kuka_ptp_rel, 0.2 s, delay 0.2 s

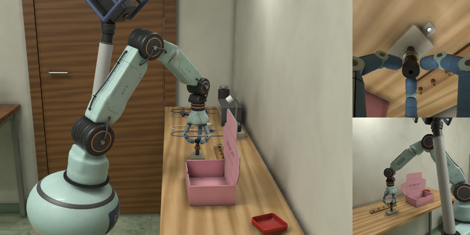R joints -46 20 103 -10 49 31, 321 345 74, 1 1 -100, 93 36 1, 29, tips 0 -23 133, 19 11 133, -19 11 132. Torso joints 162. Base. Camera 394 -1421 681, -9 96 -27, 100 9 0

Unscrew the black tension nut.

PTP_REL {A1 0.11, A2 0.06, A3 -0.10, A4 0.48, A5 0.08, A6 22.81}
